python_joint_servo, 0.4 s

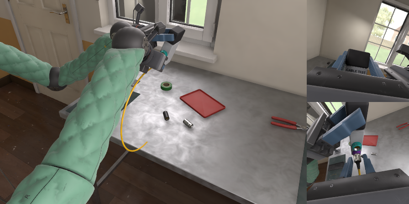R joints 73 34 -68 105 -110 54 21, 847 52 1209, 42 66 -62, 77 -62 -14, 31. L joints 38 23 -24 108 -138 30 5, 911 85 1290, 78 -60 17, -61 -79 7, 60. Torso joints 792. Camera 732 -644 1578, 12 79 -60, 99 -15 0
right.servo_j([1.279, 0.593, -1.188, 1.833, -1.923, 0.941, 0.371])
right.gripper.move(0.031)
left.servo_j([0.655, 0.396, -0.415, 1.890, -2.417, 0.516, 0.090])
left.gripper.move(0.060)
torso.move(0.792)

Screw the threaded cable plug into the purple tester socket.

right.servo_j([1.361, 0.580, -1.351, 1.955, -2.485, 1.059, 0.266])
left.servo_j([0.656, 0.395, -0.414, 1.890, -2.416, 0.517, 0.091])
left.gripper.move(0.050)
